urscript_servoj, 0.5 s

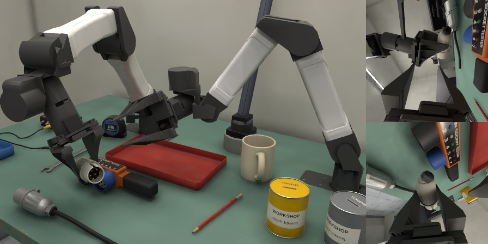R joints 15 38 63 78 62 -55, 445 -146 82, -11 45 -88, -93 27 26, 39. L joints 70 26 120 -53 158 66, 364 -120 144, 100 -4 -2, 0 45 -89, 54. Camera 870 396 438, -77 -53 -36, -57 82 0
servoj([0.2659, 0.6623, 1.1074, 1.3609, 1.0852, -0.9671]) # right
rq_move(122) # right
servoj([1.2230, 0.4623, 2.0880, -0.9215, 2.7523, 1.1592]) # left
rq_move(71) # left

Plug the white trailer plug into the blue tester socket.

servoj([0.2650, 0.6560, 1.0798, 1.3184, 1.1335, -0.6127]) # right
rq_move(156) # right
